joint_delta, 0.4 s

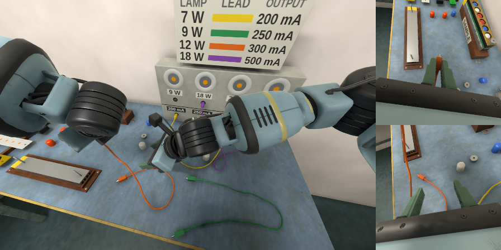R joints 129 17 -106 117 58 -35 -135, 425 122 104, 20 70 -68, 96 -28 0, 63. L joints 159 34 -124 130 84 -102 -31, 444 279 182, 33 64 -69, 89 -45 0, 12. Torso joints 357. Base. Head 0 46. Camera 212 0 459, 70 0 -72, 0 -100 0

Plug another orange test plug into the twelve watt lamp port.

R476357476391551565412503 L518604573449411505219488 B500500500
